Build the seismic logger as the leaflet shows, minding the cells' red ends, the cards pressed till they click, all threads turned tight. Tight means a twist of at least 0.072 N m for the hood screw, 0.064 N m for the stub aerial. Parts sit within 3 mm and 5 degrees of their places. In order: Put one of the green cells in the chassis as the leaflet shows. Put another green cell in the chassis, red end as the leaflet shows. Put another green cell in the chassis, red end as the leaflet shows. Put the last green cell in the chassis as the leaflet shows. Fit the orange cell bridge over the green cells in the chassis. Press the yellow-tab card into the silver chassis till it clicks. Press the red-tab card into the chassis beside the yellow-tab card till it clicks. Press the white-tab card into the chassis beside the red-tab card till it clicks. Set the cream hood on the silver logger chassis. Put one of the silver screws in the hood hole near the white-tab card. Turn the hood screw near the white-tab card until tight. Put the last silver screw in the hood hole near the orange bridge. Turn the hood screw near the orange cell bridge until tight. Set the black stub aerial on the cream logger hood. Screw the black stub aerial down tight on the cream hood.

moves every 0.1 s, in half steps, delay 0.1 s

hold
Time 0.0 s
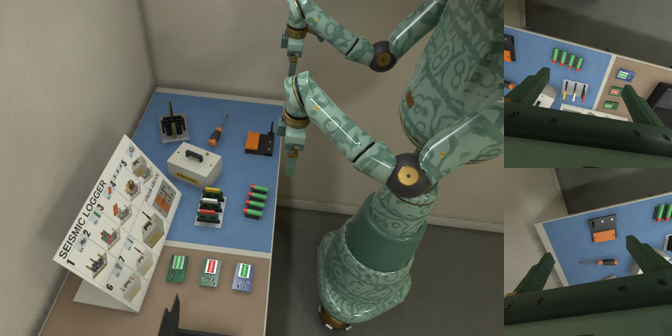C548 R546679521501600500491500400110e609647498 L538680419501600499491499400110e589637370

Re503504511
Re505510528
R502498501e507512536 L502498501
R502498501e506506526
hold
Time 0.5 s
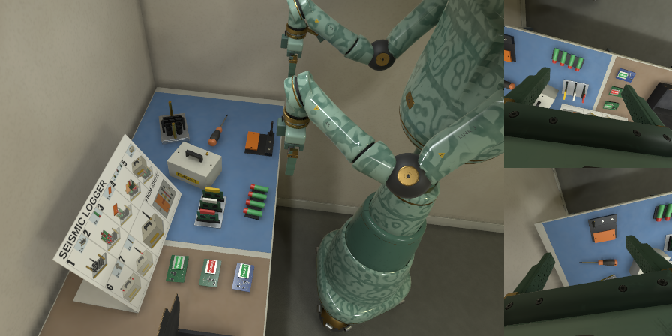C548 R546679521501600500491500400110e610649503 L538679419501600499491499400110e589637370

L501500498
hold
hold
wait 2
B502500502
B505500505
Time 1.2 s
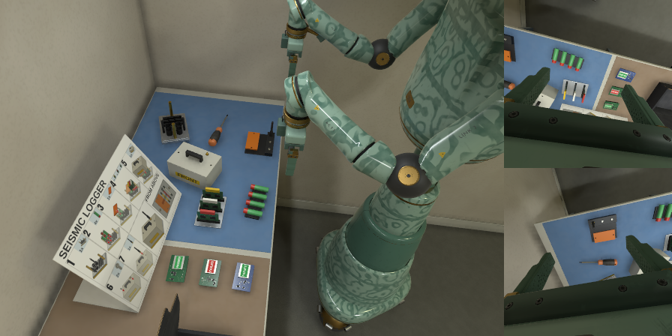C548 R546679521501600500491500400110e610649504 L538679419501600499491499400110e589637370

B508499508
B510499509
B512499511
B514499513
B516499516
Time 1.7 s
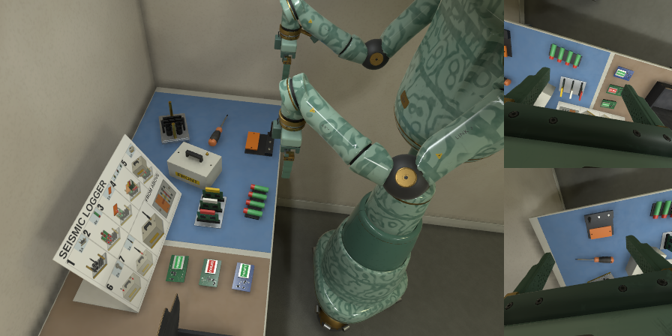C548 R539679519501600500494500400110e604649503 L534680416501600499494499400110e587637369

B518500518
B520499519
B521499521
B523499523
B524499524
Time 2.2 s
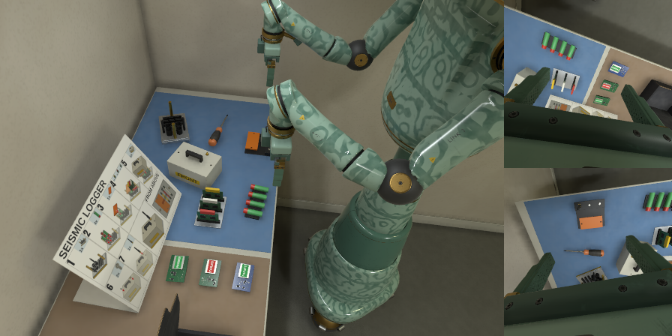C548 R525679512501600500501500400110e591649501 L527680409501600499501499400110e583637365

B525499524
B527499526
B527498527
B528498527
B528499527
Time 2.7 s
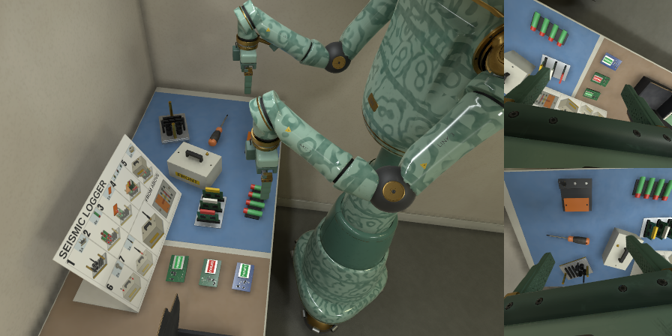C548 R505679500501600500511500401110e572649496 L517680398501600499511499401110e577637360

B528499527
B528499528
B529499528
B528499527
B527498526
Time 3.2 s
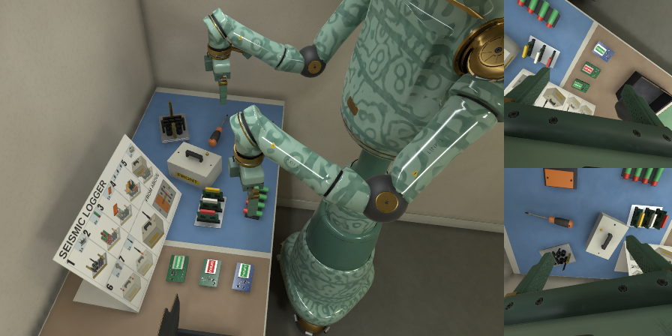C548 R485679486501600500521500402110e552649489 L508679385501600499521499402110e572637354

B526498525
B526499525
B524499524
B523499522
B521499520
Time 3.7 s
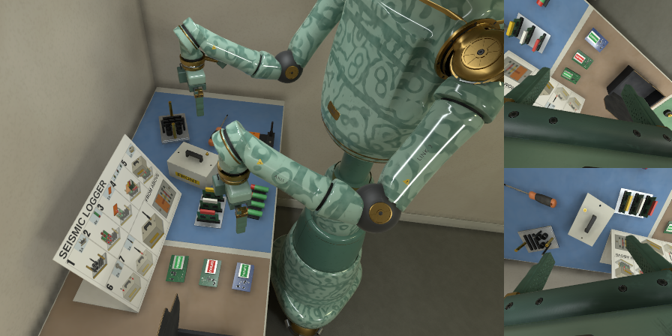C548 R468679471501600500531500405110e534649480 L501680373501600499530499405110e567637348

B520499519
B518499518
B516499516
B513499513
B511500511
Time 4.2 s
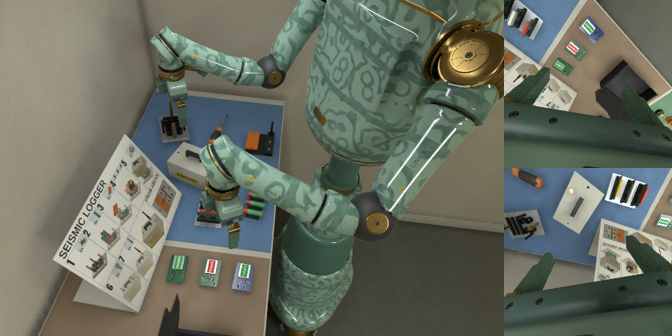C548 R457679459501600500537500407110e522649473 L496680364501600500537499407110e564637343

B509500509
B507499507
B505499504
hold
hold
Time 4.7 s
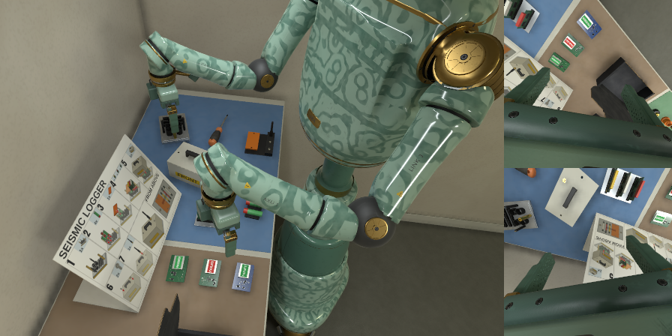C548 R452679453501600500540500408110e517649469 L494680359501600500540499408110e563637341

hold
hold
hold
hold
R499498502
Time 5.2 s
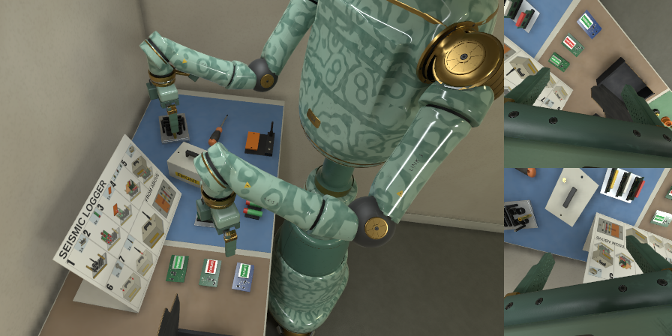C548 R452679453501600500540500408110e517649469 L494679360501600500540499408110e563637341

R490490510506500506500
R470468529516500516500
R443436553531498526500
R416394586550498542500
R392328621573494559500e446470523
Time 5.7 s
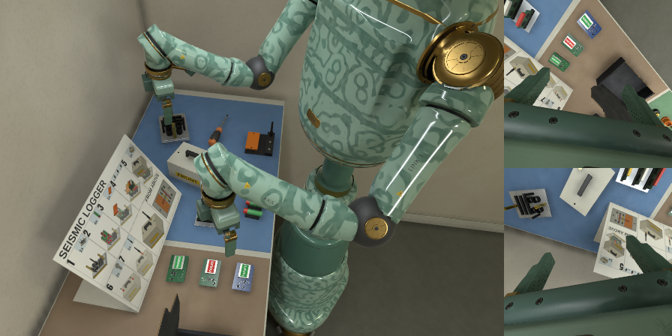C548 R445672460489599513540516410110e513647470 L494679360501600500540499408110e563637341

R388262644593486568500
R410234638603478562500
R435240613609472547500
R455258578614470534500
R472272542617470524500
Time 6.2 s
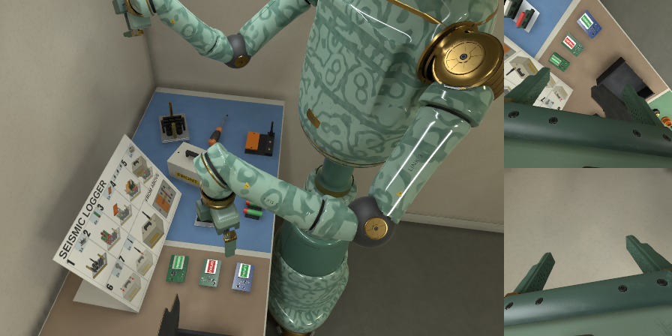C548 R419612493440541569522591465110e497638485 L494680359501600500540499408110e563636341

R490288506621476517500
R504314472623482513500e478452618
R515346449619488511500e487446618
R522384436611492511500e497446608
R524418429601494508500e504450596
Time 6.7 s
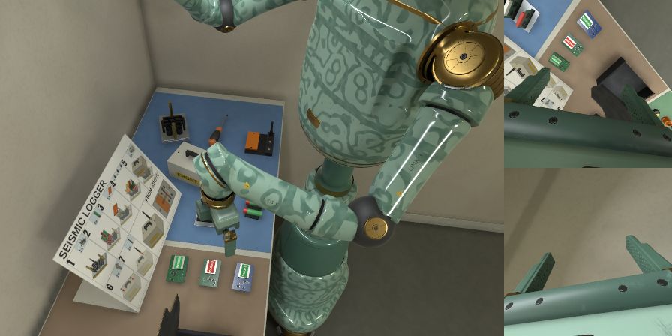C548 R416559493426456550505571570110e488626514 L494679360501600500540499408110e563636341

R523452430588498506500e510454581
R520476440574498507500
R515490453557498504500
R509500468540500502500
R504502484521500500500
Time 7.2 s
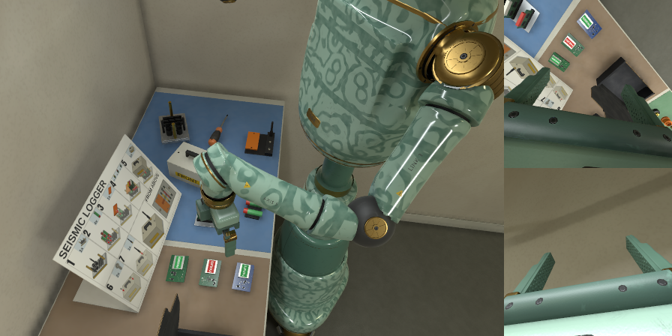C548 R422546476429430503501503600110e490614533 L494679360501600500540499408110e563636341

hold
R501500498502498501500
hold
R502500501500500500500
hold
